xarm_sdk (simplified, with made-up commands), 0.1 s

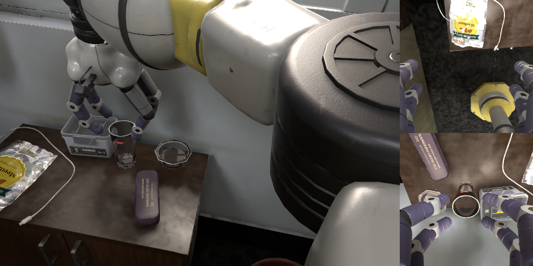R 974 -131 145, 17 -2 -99, 12 99 0, 70, tips 29 -48 234, 29 48 235, -29 48 235, -29 -48 235. L 769 193 279, 0 0 -100, -21 -98 0, 202, tips 29 117 235, 29 -117 235, -29 -117 235, -29 117 235. Camera 409 -320 575, 78 -1 -62, 4 -100 7
right.set_servo_cartesian([973.9, -131.0, 145.4, -179.9, 9.7, 172.9])
right.set_gripper_position(296)
right.move_thumb(29.5, -47.8, 234.3)
right.move_index(29.5, 48.0, 234.7)
right.move_middle(-29.5, 47.9, 234.7)
right.move_ring(-29.5, -48.0, 234.5)
left.set_servo_cartesian([768.6, 193.3, 278.5, 180.0, -0.1, -11.9])
left.set_gripper_position(850)
left.move_thumb(29.5, 116.8, 234.6)
left.move_index(29.5, -116.7, 234.6)
left.move_middle(-29.5, -116.6, 234.6)
left.move_ring(-29.5, 116.8, 234.5)

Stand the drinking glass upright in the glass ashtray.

right.set_servo_cartesian([973.8, -131.1, 115.4, -179.9, 9.8, 172.9])
right.move_index(29.5, 48.3, 234.5)
right.move_middle(-29.5, 48.3, 234.5)
right.move_ring(-29.5, -47.4, 234.3)
left.set_servo_cartesian([768.9, 193.6, 277.9, 180.0, 0.0, -11.9])
